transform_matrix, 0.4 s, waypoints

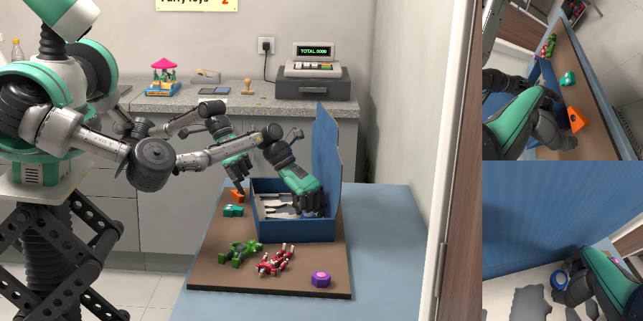R 661 -27 49, 8 9 -99, 78 -63 0, 29, tips 15 17 124, 15 77 125, 6 44 73, -10 41 63, -22 40 57. L 474 133 65, 34 16 -92, -24 97 8, 50, tips 15 -2 124, 15 -91 125, 6 -44 74, -10 -40 66, -21 -39 59. Camera 561 -1397 654, -5 95 -32, 100 5 0
right matrix: 0.624 0.778 0.079 0.661 0.772 -0.629 0.094 -0.027 0.123 0.003 -0.992 0.049; gripper: 0.029; thumb: 0.015 0.017 0.124; index: 0.015 0.077 0.125; middle: 0.006 0.044 0.073; ring: -0.010 0.041 0.063; little: -0.022 0.040 0.057
left matrix: -0.908 -0.239 0.345 0.474 -0.193 0.967 0.164 0.133 -0.373 0.083 -0.924 0.065; gripper: 0.050; thumb: 0.015 -0.002 0.124; index: 0.015 -0.091 0.125; middle: 0.006 -0.044 0.074; ring: -0.010 -0.040 0.066; little: -0.021 -0.039 0.059

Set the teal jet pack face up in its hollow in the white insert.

right matrix: 0.624 0.778 0.079 0.660 0.772 -0.629 0.094 -0.027 0.123 0.002 -0.992 0.056; thumb: 0.015 0.016 0.124; middle: 0.006 0.044 0.074; ring: -0.010 0.040 0.065; little: -0.022 0.040 0.059
left matrix: -0.912 -0.254 0.322 0.472 -0.212 0.964 0.162 0.137 -0.352 0.079 -0.933 0.071; little: -0.020 -0.039 0.059
